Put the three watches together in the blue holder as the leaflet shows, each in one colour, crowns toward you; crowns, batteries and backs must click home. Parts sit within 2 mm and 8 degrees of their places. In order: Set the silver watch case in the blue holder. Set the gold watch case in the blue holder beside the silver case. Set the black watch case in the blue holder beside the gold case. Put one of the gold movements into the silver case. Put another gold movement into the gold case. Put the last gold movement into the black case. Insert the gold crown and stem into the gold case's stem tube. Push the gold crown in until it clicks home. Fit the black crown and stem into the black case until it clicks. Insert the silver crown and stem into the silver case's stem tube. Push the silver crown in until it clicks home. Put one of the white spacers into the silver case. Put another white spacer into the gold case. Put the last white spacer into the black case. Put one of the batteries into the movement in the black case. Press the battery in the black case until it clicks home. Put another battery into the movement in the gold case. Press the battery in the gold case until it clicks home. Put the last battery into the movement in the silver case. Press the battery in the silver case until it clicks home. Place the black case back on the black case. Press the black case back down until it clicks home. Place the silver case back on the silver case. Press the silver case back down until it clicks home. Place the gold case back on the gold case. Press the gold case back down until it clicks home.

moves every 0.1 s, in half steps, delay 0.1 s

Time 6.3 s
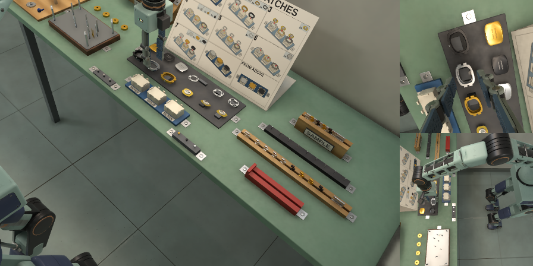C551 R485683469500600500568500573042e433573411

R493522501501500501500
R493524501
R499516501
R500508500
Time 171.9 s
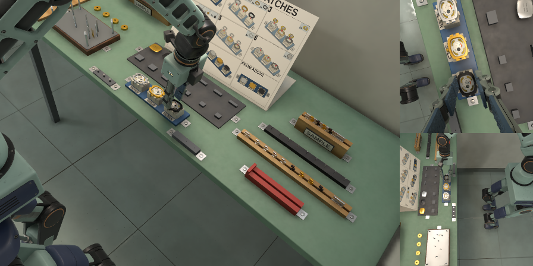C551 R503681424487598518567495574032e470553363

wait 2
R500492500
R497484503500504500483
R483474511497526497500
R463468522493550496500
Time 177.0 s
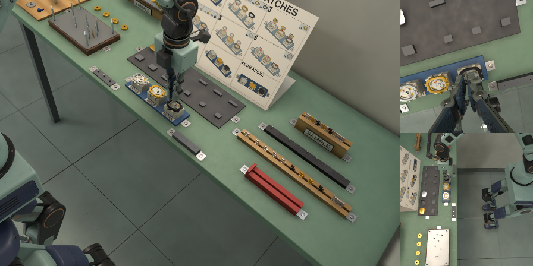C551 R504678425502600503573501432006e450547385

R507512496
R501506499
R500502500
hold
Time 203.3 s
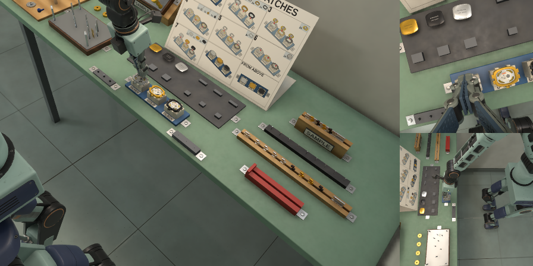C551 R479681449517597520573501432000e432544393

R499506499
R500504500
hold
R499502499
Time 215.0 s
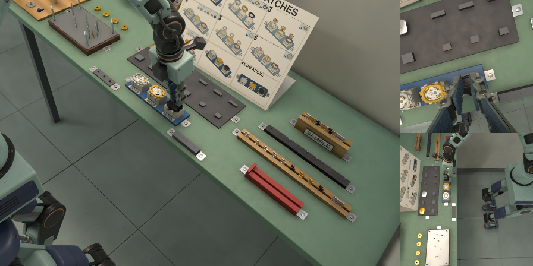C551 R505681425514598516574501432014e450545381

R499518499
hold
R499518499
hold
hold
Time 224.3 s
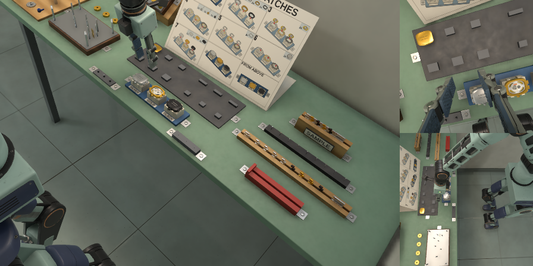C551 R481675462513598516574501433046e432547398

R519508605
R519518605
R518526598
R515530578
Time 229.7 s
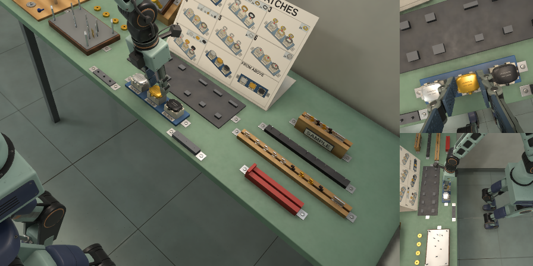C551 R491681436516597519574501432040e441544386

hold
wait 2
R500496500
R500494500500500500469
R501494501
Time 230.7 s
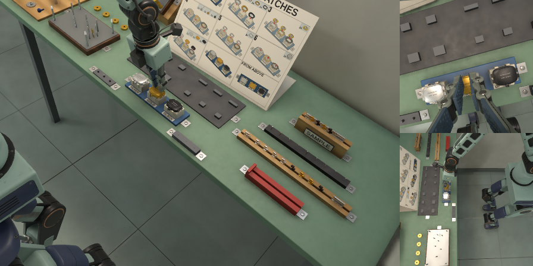C551 R492680437516597519574501432014e441543386

R500526500
R500528500
hold
hold
R499508501
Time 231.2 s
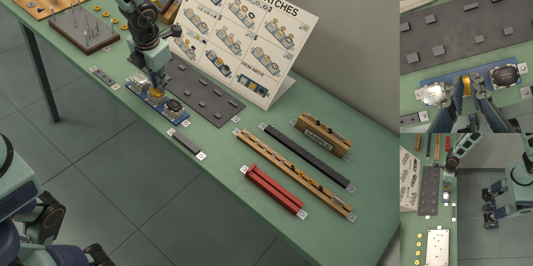C551 R492681437516597520574501432014e442544387

R499494501
R500492500
R500488500501500499540
R500470500500500500540
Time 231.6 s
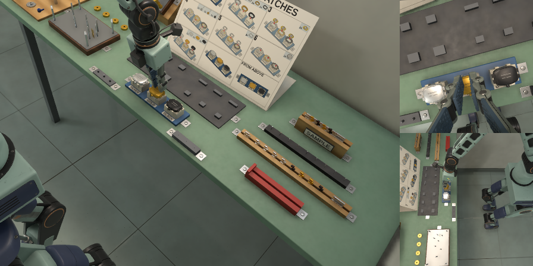C551 R492680437516597519574501432014e441543386

R499442499499500501540
R494420494497500503540
R489408491496500504540
R483404489493500507540
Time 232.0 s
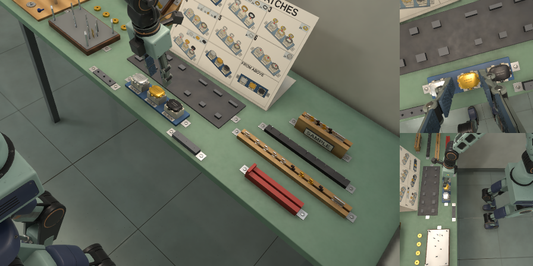C551 R491669436515597518574501433055e436539381

R477408483491500508540
R466416474490500510540
R455430463487500513533
R448478459483500514500
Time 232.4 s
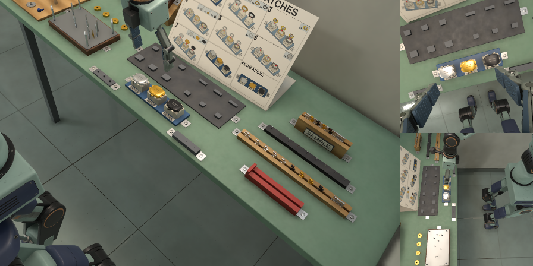C551 R486649432510599513574501432112e427533371

R451526462482500515500
R466544477486500511500
R487534493494500506500
R497518497
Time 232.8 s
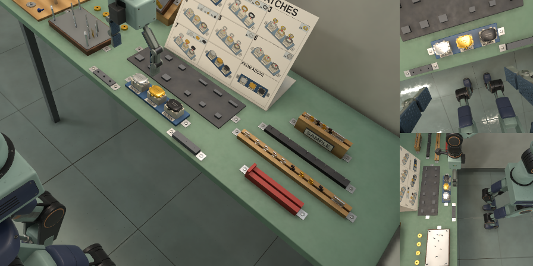C551 R477649425501600502573500432130e425532370

hold
hold
hold
hold
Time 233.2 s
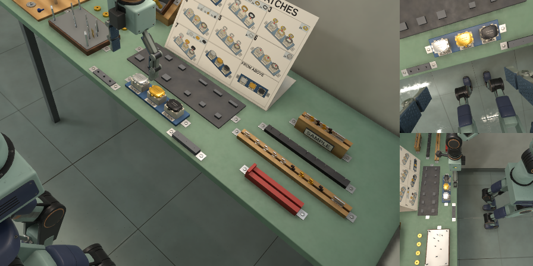C551 R476652425500600501574501432130e426532371

hold
hold
hold
hold
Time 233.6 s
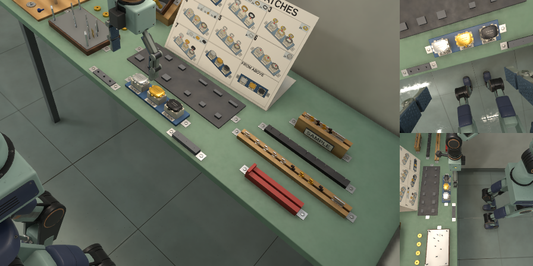C551 R476652425500600501573501432130e426532371

hold
hold
hold
hold
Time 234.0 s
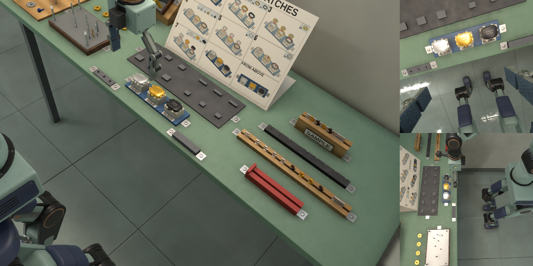C551 R476652425500600501573501432130e426532371

done
